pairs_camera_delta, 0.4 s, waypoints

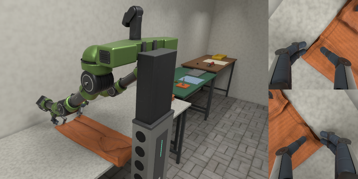R -479 215 1698, -35 91 22, -33 -34 88, 38, tips 0 -28 146, 12 27 147, -12 27 147. L -593 263 1563, 0 76 65, 100 4 -5, 38, tips 0 28 145, 12 -27 146, -12 -27 147. Base. Camera 1670, 3 -93 -36

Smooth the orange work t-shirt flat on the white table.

R: position x=-6 y=+10 z=+10 rotation rx=-1.2 ry=-0.4 rz=-0.6 grip=+1 thumb thumb_x=+0 thumb_y=+0 thumb_z=+0 index index_x=+0 index_y=+0 index_z=+0 middle middle_x=+0 middle_y=+0 middle_z=+0 | L: position x=-13 y=+13 z=+1 rotation rx=+0.1 ry=+0.3 rz=-0.7 grip=+1 thumb thumb_x=+0 thumb_y=+0 thumb_z=+0 index index_x=+0 index_y=+0 index_z=+0 middle middle_x=+0 middle_y=+0 middle_z=-1 | base forward=+0 left=+0 turn_left=+0.0
